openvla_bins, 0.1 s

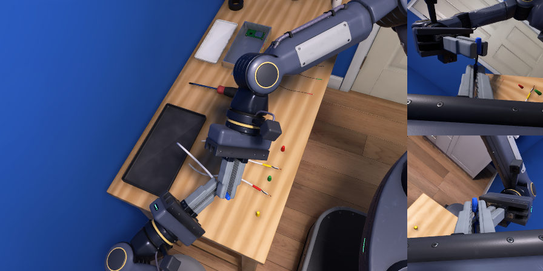R 43 104 593, -22 95 21, -88 -10 -46, 10. L 22 101 624, 76 -65 6, 53 66 54, 5. Camera 811, -11 -49 -86

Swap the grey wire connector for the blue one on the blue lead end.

128 127 129 123 123 136 0 128 128 128 128 128 128 0
